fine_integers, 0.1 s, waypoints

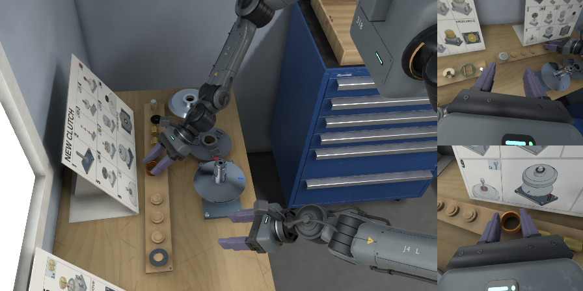R 612 -59 34, 74 36 -56, 44 -90 0, 42. L 424 286 214, 75 -33 -57, -41 -91 0, 60. Base. Camera 526 782 1073, -9 -65 -75, -99 10 3
61173,-5888,3393,-25360,-5849,-13436,4198,42356,28649,21432,25720,-5521,13404,5993,0,0,0

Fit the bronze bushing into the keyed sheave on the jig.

60381,-5552,6193,-25421,-5739,-13459,3605,42328,28604,21459,25720,-5521,13404,5993,10,11,6
